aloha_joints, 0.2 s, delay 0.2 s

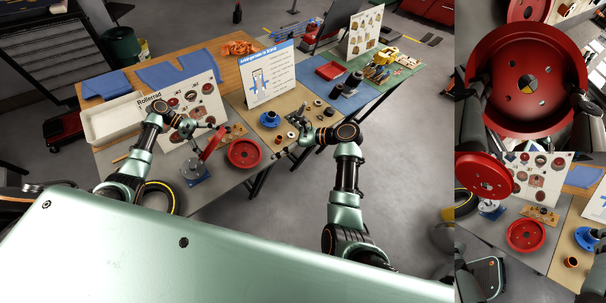R joints 18 7 90 58 -88 21, 562 -97 237, 23 78 -58, 97 -25 4, 126, tips 0 -102 126, 12 102 129, -12 102 129. L joints 18 19 77 82 -103 133, 485 167 217, -11 -88 -45, 64 -41 65, 121, tips 0 66 148, 12 -73 147, -12 -73 147. Torso joints 931. Base. Camera 121 16 797, 50 12 -86, 23 -97 0
[0.314, 0.331, 1.348, 1.427, -1.790, 2.328, 0.96, 0.000, 0.066, 0.148, 0.012, -0.073, 0.147, -0.012, -0.073, 0.147, 0.312, 0.121, 1.572, 1.017, -1.534, 0.371, 1.00, 0.000, -0.102, 0.126, 0.012, 0.102, 0.129, -0.012, 0.102, 0.129, 0.931, 0.000, 0.000, 0.000]

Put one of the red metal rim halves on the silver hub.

[0.398, 0.130, 1.234, 1.494, -1.744, 2.287, 1.00, 0.000, 0.090, 0.137, 0.012, -0.085, 0.141, -0.012, -0.089, 0.139, 0.165, 0.152, 1.581, 1.436, -1.366, 0.642, 1.00, 0.000, -0.102, 0.126, 0.012, 0.103, 0.128, -0.012, 0.103, 0.128, 0.931, 0.000, 0.000, 0.000]
